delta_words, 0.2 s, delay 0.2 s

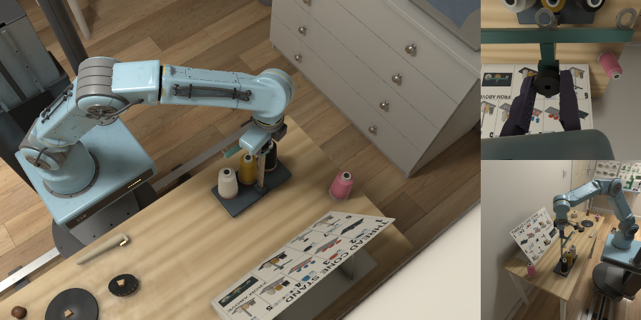R 55 943 548, 0 100 1, 65 0 76, 28. Base. Camera 1228, -1 88 47, 100 1 0

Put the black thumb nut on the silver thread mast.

R right 6 near 12 tipnear 1 cw 50 close 28 B500500500
